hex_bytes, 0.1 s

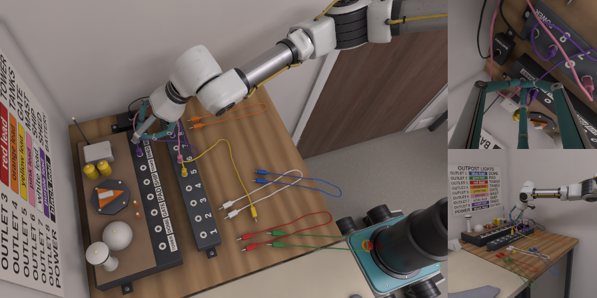R -186 725 460, -53 84 -3, 38 21 -90, 4, tips 0 -12 199, 2 1 196, -8 7 199. Base. Camera 802, 4 86 51, 100 -5 0

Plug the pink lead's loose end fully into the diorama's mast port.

7D87ED7DD80B8037C1E508007F48028158078037EC805807800800800
